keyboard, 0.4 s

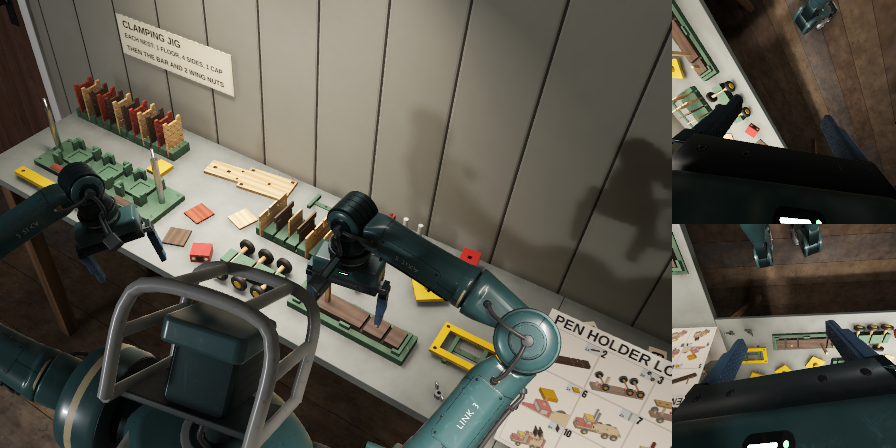R 50 845 698, 0 100 0, -93 0 37, 110. L -358 897 829, 22 98 3, -93 22 -29, 110. Base. Camera 1983, 3 68 73, 100 -4 0

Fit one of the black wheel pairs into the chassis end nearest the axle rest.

L> a8 f30 w14 k6 q13 l6
